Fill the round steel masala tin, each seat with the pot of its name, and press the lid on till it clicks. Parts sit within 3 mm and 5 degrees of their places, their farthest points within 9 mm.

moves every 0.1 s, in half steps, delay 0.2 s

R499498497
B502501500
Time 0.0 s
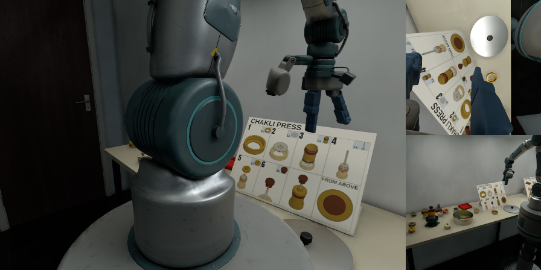C514 R570537397500600500403501477090e511419344

B506504500
B512507500
B518511500
B525515500
B531518500
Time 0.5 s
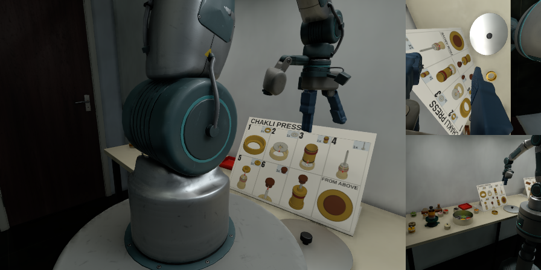C514 R568537400500600501403500477090e509419346

B536521500
B540525500
B545528500
B549530500
B553531500
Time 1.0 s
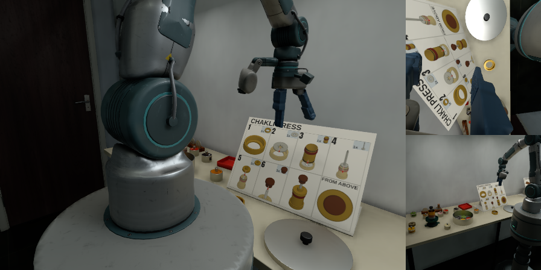C514 R552537416500600500403500477090e495419361

R498498499 B556533500
B558535500
B560536500
B561537500
B562537500
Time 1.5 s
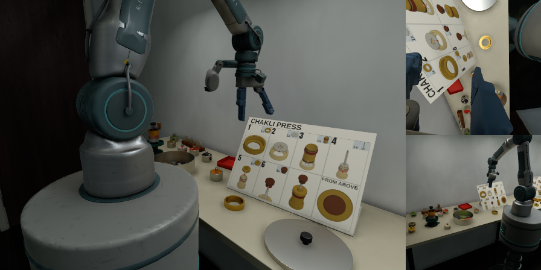C514 R528537441500600500403500477090e471419385

B562537500
B561537500
B560536500
B558535500
B555534500
